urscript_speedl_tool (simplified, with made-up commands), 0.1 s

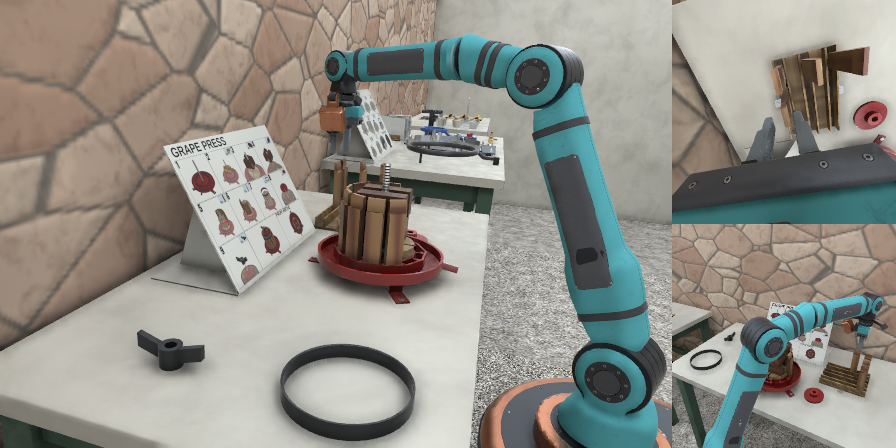R 22 224 1419, 0 100 0, 95 0 -30, 27. Base. Camera 418, 2 30 95, 100 -5 0

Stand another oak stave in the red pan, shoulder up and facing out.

speedl(in_tool([0.001, 0.000, 0.061, 0.00, 0.00, 0.00]), a=5)
rq_move(193)
set_base([0.000, 0.000, 0.00])
